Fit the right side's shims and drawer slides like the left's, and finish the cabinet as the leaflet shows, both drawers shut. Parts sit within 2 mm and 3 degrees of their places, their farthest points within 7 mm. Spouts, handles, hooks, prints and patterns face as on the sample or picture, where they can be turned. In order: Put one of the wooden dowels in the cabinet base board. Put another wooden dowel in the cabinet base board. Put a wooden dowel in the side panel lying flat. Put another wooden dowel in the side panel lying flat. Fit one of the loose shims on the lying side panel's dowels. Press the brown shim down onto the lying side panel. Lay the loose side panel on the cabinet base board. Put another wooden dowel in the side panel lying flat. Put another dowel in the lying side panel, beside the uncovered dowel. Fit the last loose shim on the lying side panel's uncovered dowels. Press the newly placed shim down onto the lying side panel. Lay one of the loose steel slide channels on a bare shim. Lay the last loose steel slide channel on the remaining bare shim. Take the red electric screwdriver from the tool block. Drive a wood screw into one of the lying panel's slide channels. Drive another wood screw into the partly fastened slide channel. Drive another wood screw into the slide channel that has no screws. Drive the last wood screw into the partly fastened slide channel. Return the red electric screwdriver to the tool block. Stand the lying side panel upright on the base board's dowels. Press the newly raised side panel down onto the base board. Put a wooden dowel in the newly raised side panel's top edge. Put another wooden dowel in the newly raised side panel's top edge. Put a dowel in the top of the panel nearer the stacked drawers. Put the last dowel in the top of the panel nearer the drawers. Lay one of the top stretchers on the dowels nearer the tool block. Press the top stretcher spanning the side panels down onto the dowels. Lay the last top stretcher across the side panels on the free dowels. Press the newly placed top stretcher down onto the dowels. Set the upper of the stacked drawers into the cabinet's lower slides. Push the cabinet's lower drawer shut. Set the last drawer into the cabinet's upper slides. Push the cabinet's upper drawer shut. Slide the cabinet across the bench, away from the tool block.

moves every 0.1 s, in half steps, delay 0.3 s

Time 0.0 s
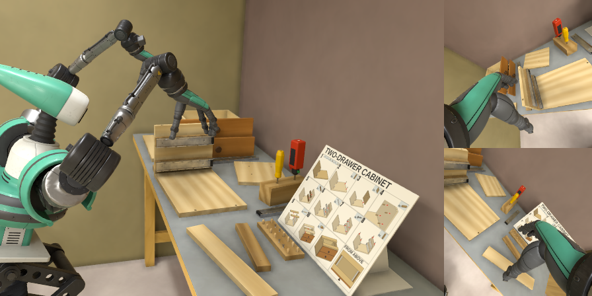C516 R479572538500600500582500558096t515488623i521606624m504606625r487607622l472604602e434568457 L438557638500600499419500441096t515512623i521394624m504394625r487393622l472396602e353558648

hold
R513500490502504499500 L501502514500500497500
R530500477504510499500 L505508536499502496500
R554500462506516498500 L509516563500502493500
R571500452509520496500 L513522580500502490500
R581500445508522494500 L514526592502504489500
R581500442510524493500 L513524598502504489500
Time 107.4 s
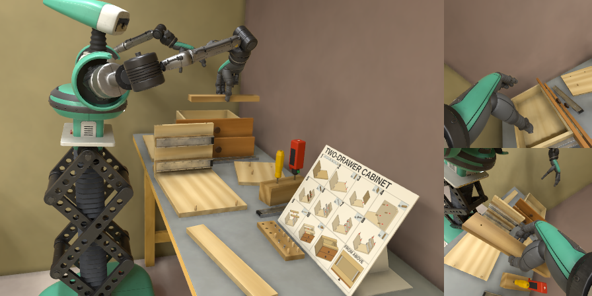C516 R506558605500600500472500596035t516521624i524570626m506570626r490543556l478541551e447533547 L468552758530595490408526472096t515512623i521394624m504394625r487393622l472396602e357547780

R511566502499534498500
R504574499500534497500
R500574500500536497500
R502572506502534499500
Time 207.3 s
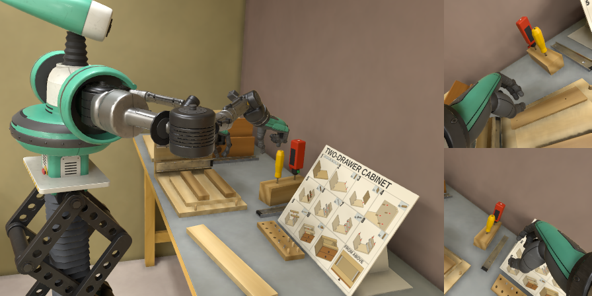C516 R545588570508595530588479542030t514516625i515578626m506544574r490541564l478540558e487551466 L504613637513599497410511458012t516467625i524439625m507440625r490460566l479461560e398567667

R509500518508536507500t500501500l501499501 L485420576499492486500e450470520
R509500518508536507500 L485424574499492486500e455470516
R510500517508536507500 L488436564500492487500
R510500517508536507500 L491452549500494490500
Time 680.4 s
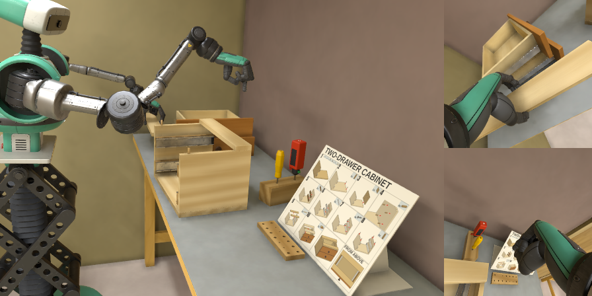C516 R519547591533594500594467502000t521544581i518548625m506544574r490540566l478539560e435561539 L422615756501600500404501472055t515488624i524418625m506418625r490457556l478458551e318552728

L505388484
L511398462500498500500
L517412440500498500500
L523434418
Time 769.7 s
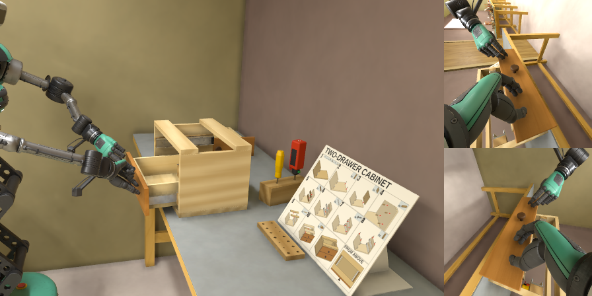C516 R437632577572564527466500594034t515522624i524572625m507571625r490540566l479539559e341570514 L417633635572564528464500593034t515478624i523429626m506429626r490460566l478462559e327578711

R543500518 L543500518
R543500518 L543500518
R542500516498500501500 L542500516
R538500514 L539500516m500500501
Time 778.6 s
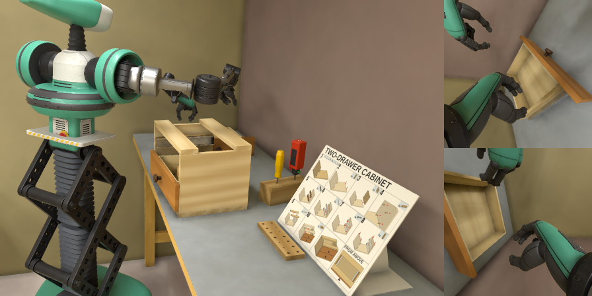C516 R517591747545583532442500582034t515522624i524572625m506571626r490540566l479539559e489557633 L462617743487591540405500469034t515478624i523429626m506428625r490460566l478462559e363562737

R507514512492532516500 L500512500
R507514512494532515500
R507516512495532516500
R506516511495532516500
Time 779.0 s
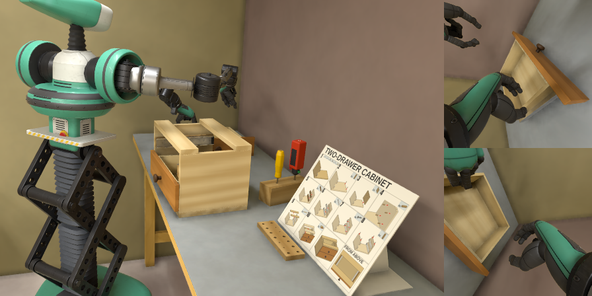C516 R519593749542589518460500592034t515522624i524572625m506571626r490540566l479539559e488556639 L462623743487590541405500469034t515478624i523429626m506428625r490460566l478462559e362568736

R509516508496532515500
R508516511498532517500
R508516511498532517500
R508516511498532517500
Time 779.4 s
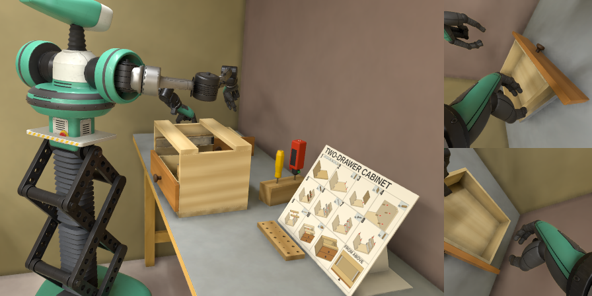C516 R520597750534594506482500598034t515522624i524572625m506571626r490540566l479539559e487557644 L462623743487590541405500469034t515478624i523429626m506428625r490460566l478462559e362568736

R510516510500532517500
R509516508502534516500
R509516508502532516500
R509516508502532516500
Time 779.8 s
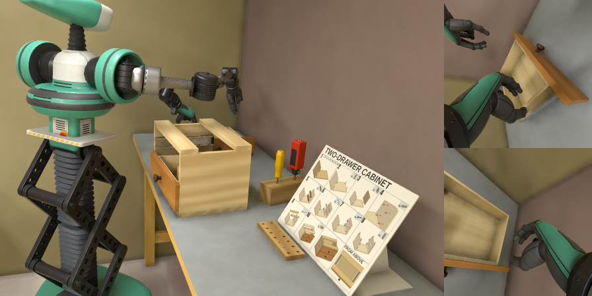C516 R522600753522598499505500600034t515522624i524572625m506571626r490540566l479539559e486557650 L462623743487590541405500469034t515478624i523429626m506428625r490460566l478462559e362568736

R509516508505532516500
R509516508505532516500e495498514
R509516508506532515500
R509514508506532515500
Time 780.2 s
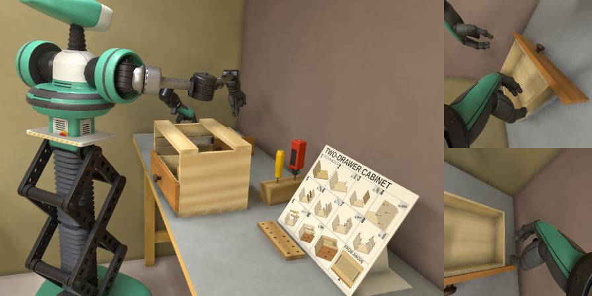C516 R523604754510599497529500596034t515522624i524572625m506571626r490540566l479539559e484559653 L462623743487590541405500469034t515478624i523429626m506428625r490460566l478462559e362568736

R509516508509532516500
R509516508509532516500
R509518506510532513500
R509516506510532513500
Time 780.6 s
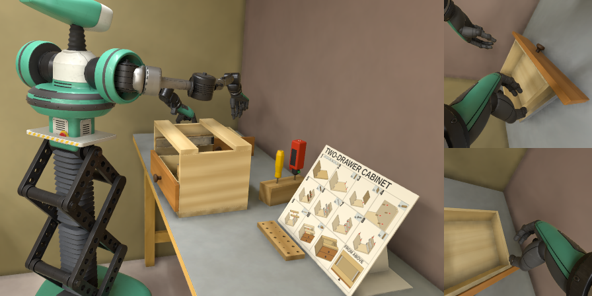C516 R525608757496600503552500585034t515522624i524572625m506571626r490540566l479539559e483559656 L462623743487590541405500469034t515478624i523429626m506428625r490460566l478462559e362568736

R509516506512532513500
R506516505512532513500
R506518505511534512500
R506516508513532510500
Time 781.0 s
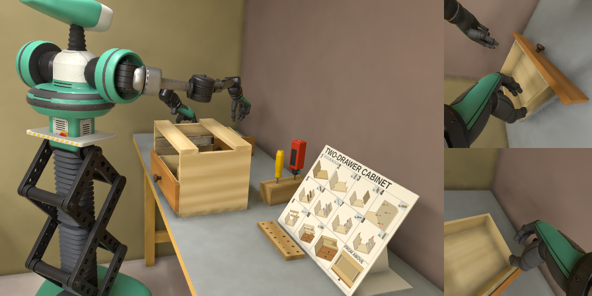C516 R527611758488599512571500571034t515522624i524572625m506571626r490540566l479539559e482561657 L462623743487590541405500469034t515478624i523429626m506428625r490460566l478462559e362568736

R506518508514532509500
R506518505514532509500
R506516505516532508500
R505516504516532508500e500506497
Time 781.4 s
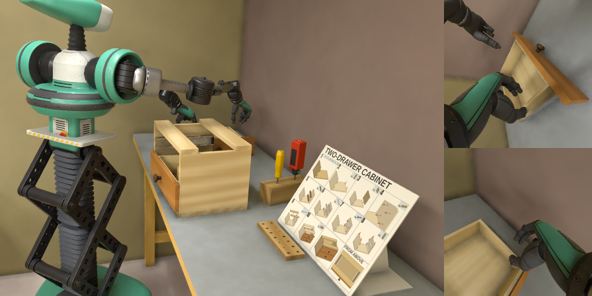C516 R528615760485596524585500552034t515522624i524572625m506571626r490540566l479539559e482564657 L462623743487590541405500469034t515478624i523429626m506428625r490460566l478462559e362568736

R504518505515530506500
R504520505511522504500
R500526503507514502500
R501518502504508502500
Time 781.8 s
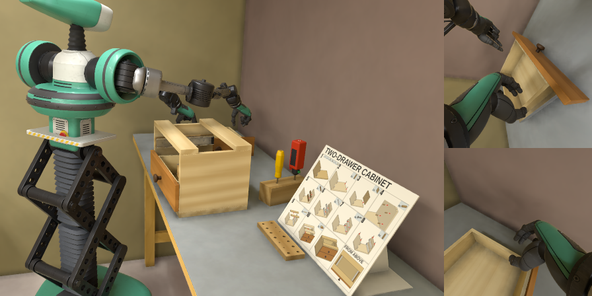C516 R530618761487592536594500534034t515522624i524572625m506571626r490540566l479539559e482565656 L462623743487590541405500469034t515478624i523429626m506428625r490460566l478462559e362568736

R500506500
hold
hold
R501516502 L501516502
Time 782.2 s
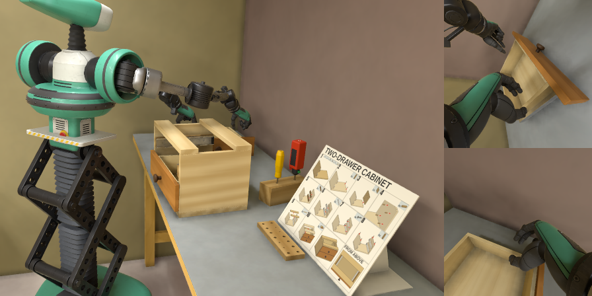C516 R530622762488591541596500528034t515522624i524572625m506571626r490540566l479539559e481567657 L462623743487590541405500469034t515478624i523429626m506428625r490460566l478462559e362568736

R502534503 L500534503499502498500
R502546503 L500544503
R501544502 L501542504e499530488
R500540500 L501538502e501536484
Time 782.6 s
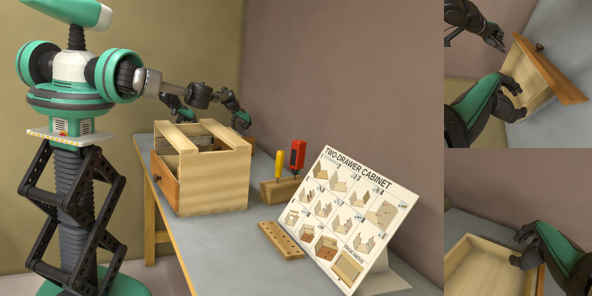C516 R530625762488591540596500528034t515522624i524572625m506571626r490540566l479539559e480569658 L462626744488591540405500470034t515478624i523429626m506428625r490460566l478462559e362570735

R499534498 L500534500e500530487
R499526498 L499526498
R500518500 L499518498
R498510501 L499510498
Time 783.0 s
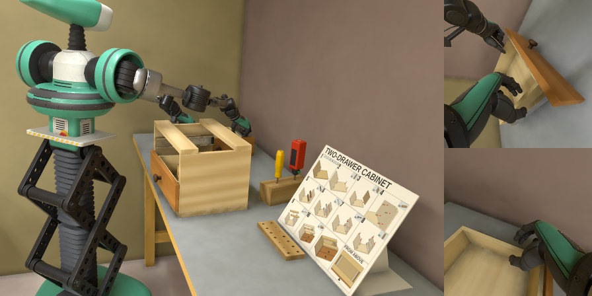C516 R531634762488591540596500528034t515522624i524572625m506571626r490540566l479539559e478572660 L463635744488591540405501470034t515478624i523429626m506428625r490460566l478462559e362576733

hold
hold
Rt500503500i500498501m500497500 Lt500498500i500503500m500503500
Rt500505500i500496501m500494500 Lt500495500i500506500m500505500
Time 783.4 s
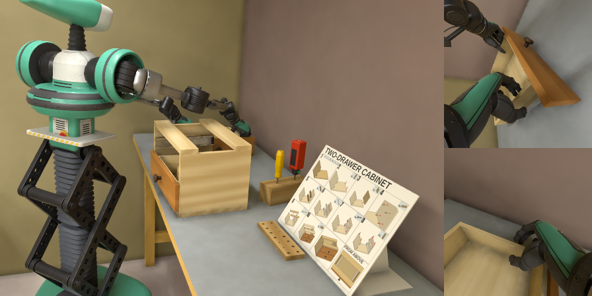C516 R531636763488591540596500528034t515522624i524572625m506571626r490540566l479539559e477573661 L462637744488591540405501470034t515478624i523429626m506429625r490460566l478462559e362577732

Rt500505500i500495500 Lm500505500
Rt500505500i500493500m500494500 Lt500496500i500506500m500505500
Rt500504500i500493500m500494500 Lt500496500i500506500m500505500
Rt500504500i500494500m500494500 Lt500496500i500506500m500505500
Rt500504500i500493500m500494500 Lt500496500i500506500m500505500
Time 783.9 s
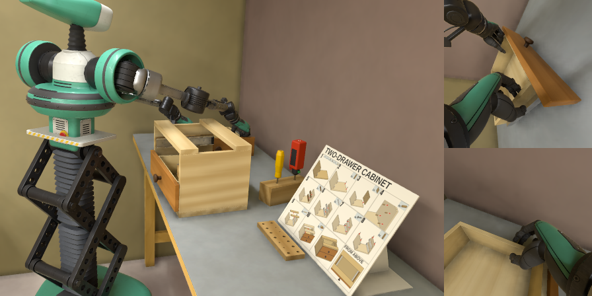C516 R530636763488591540596500528023t515528624i524566626m506565626r490540566l479539559e477573661 L462637744488591540405501470023t515473624i523435626m506434626r490460566l478462559e362577732

Rt500504500i500493500m500494500 Lt500496500i500506500m500505500
Rt500504500i500493499m500494499 Lt500496500i500506500m500506500
Rt500505500i500498499m500499499 Lt500496500i500501499m500506500
Rt500501500i500497499m500498499 L500500500t500496500m500506500
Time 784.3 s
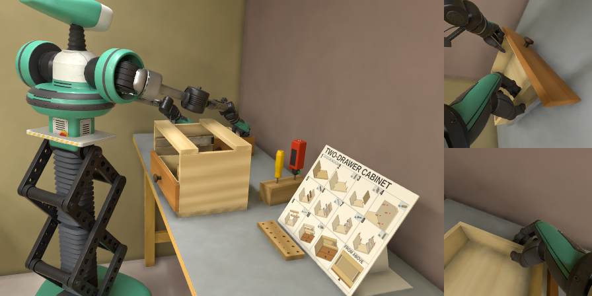C516 R531636763488591540596500528010t515533624i524558626m506558626r490540566l479539559e477573661 L462637744488591540405501470012t515468624i523442626m506441626r490460566l478462559e362577732

Rt501512496i498492498m500493497r500500499l500500499 Lt500495498i499506498m500503498
Rt502523490i497487495m499487494r500500497l500500497 Lt502483494i498512497m500507495r500500498l501499499
Rt503531486i496483493m499485492l501500497 Lt503472488i497516494m499512492r500500497l501499497
Rr500500497 Lt504469486i497516493m499513492r500500497
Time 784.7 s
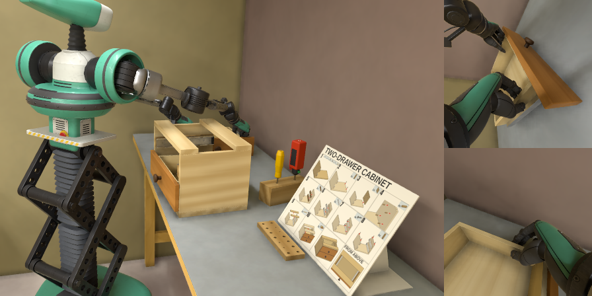C516 R530636763488591540596500528006t515534625i524556626m506556626r490540566l479539559e477573661 L462637744488591540405501470007t515467625i523444625m506445626r490460566l478462559e362577732

Rm499485492r500500497l501501498 Lt504469486i496516493m499513493r500500497l501500497
Rt503530486l501500498 Lr500500497
Rr500500497l500500498 Lm499512494r500500497l500500498
Rl500500498 Lr500500497l500500498
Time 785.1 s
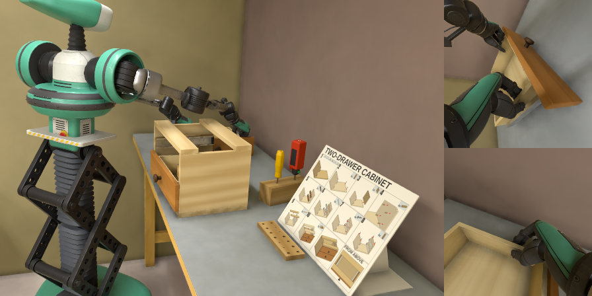C516 R531636763488591540596500528004t516535624i524554626m509554625r490540561l479540555e477573661 L462637744488591540405501470004t515465624i524447626m506446625r490460562l479461555e362577732

Rt503530486r500501497l500500498
Lr500499497l500499498
Rr500501498l500501498
R500498503 L500498503
Li498517492r499499499l500499499
Rr500501499l500501499
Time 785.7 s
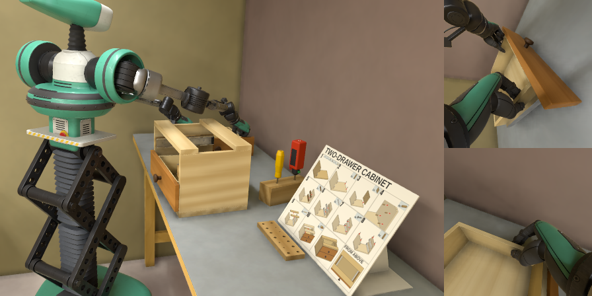C516 R531636763488591540596500528004t516535624i524554626m509554625r490541558l479539553e477573661 L462637744488591540405501470004t514465624i522446626m504446625r490459558l479460552e362577732

hold
R499498498 Lr500499499
R499490498t504530486r499501499l500501500 L499490498
R499476498 L499476498
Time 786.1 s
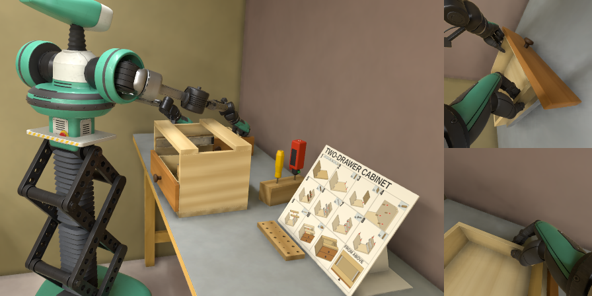C516 R531636763488591540596500528004t516535624i524554626m509554625r490542556l478541551e477573661 L463637745488591540405501470004t514465624i520446625m504446625r490458557l478459551e362577732

R499456498 L499458498
R496442495502502499500 L496444498
R495426486502504499500e526468468 L492428496500504500500
R491416474500508500500e530464460 L484418495500510500500
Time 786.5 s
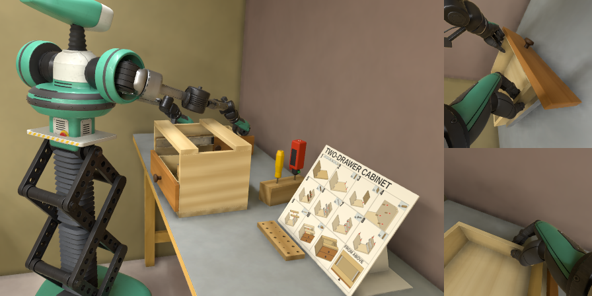C516 R530631763488591540596500528004t516535624i524554626m509554625r490543556l478542551e478572660 L462632745488591540405501470004t514465624i520446625m504446625r490458556l478459551e361576733

R488410464498512501500e529462451 L480412493500512500500t504470487l500499500
R486408461498514501500e524466452 L478412494500514500500
R487406462500514500500e521466457 L478408494500514500500
R485408464500512500500e517468462 L479410496501514502500
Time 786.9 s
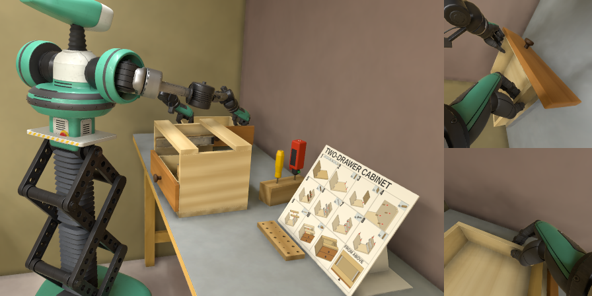C516 R529617758491591541598500522004t516535624i524554626m509554625r490543556l478542551e483565652 L460618744491591541403501476004t514465624i520446625m504446625r490458556l478458551e358570738

R484408462500512500500e514470465 L479410496501512502500
R484408462500514503500t504531486i496485494m496485492e510470470 L481412494500512500500
R484408462500514503500 L481410494500514500500
R484408462500514500500 L481410494500514500500
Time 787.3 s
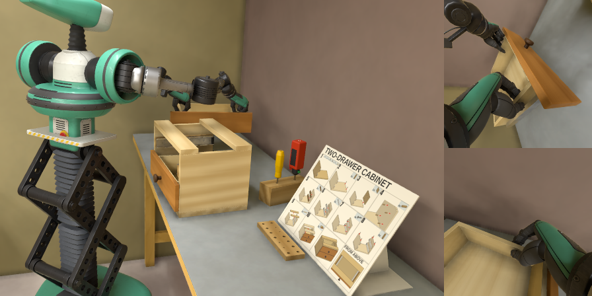C516 R526597750496591542599499511004t516535624i524554626m509554625r490543556l478542551e487559643 L456597743495591542401501487004t514465624i520446626m504446625r490457556l478458551e353563743

R483410463500514500500t506531485i496485493m500487493 L481410494498514501500
R483408463498514501500 L481412494498512501500e487458510
R484414465498512501500 L482416496500512500500
R483420468500510500500m502488494 L485424496500512500500
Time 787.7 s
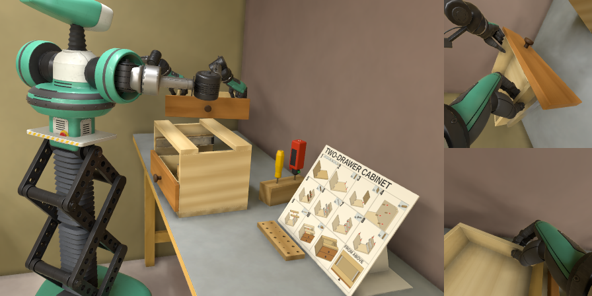C516 R522579742500591542600500501004t515535624i523554626m503554625r490543556l478542551e488554638 L452579742500591541400501497004t514465624i520446625m504446625r490457556l478458551e350556746

R487434472500510500500 L488436497500510500500
R489446478498508501500 L490448497500506500500t503470486i500518492m501512494r500499500
R492466486498506501500e500484503 L493466498500504500500
Re500490500
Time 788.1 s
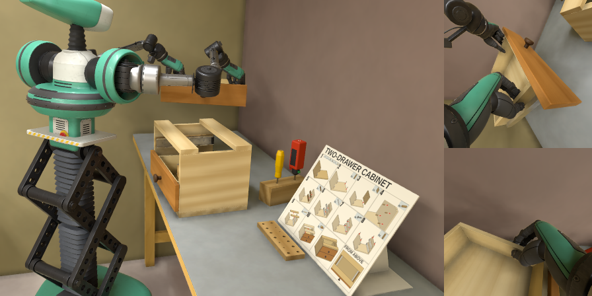C516 R520566736503591542600500494004t515536624i523555626m504555626r490543556l478542551e489549636 L450566741503591541400501505004t514465624i520446626m504446625r490457556l478458551e348549747

Li502519492
L499498498
hold
Li499517492
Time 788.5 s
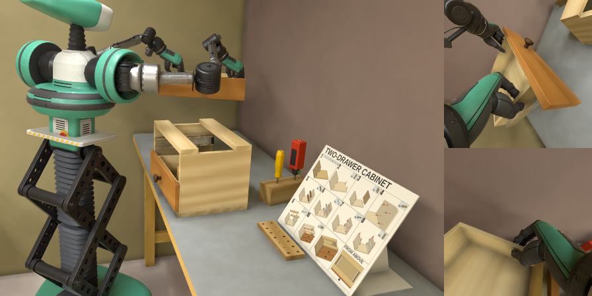C516 R519562735503591541600500492004t515536624i523555626m504555626r490543556l478542551e489548636 L449562741504591541400501506004t513465624i520446626m507446625r490457556l478458551e348547747

L498498497501500502500
R496494498t505530486i497484493m501487493 L496498495i497516493
Li495514494
R498494497501500502500
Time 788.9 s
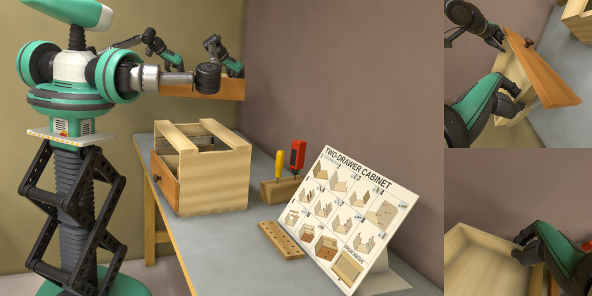C516 R519562735503591541600500492004t515536624i523555626m504555626r490543556l478542551e489548636 L449562741504591541400501506004t516465624i526447626m507446625r490457556l478458551e348547747

hold
hold
hold
B496502495
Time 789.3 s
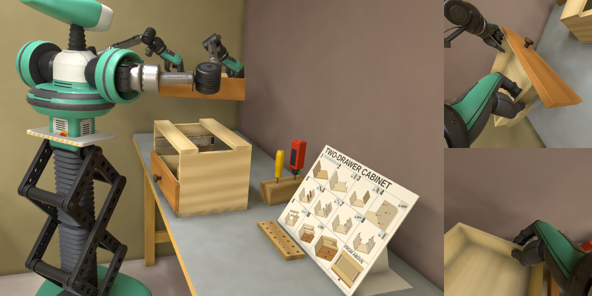C516 R519562735503591542600501492004t515536624i522555626m506555626r490543556l478542551e489548636 L449562740503591541400501506004t516465624i525446626m507446625r490457556l478458551e348547747

B489505484
B480509472
B471513460
Li495516493 B463517450
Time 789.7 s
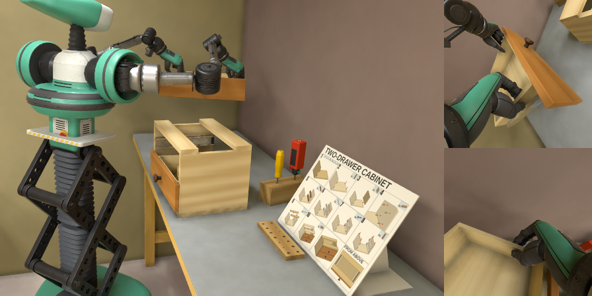C516 R519563732503591541600501490004t515536624i522555626m506555626r490543556l478542551e487548633 L450563739504591541400500508004t516465624i525446626m507446625r490457556l478458551e348547746

B457521440
B452524433
Lt503470487i498518492 B448527427
B445529422
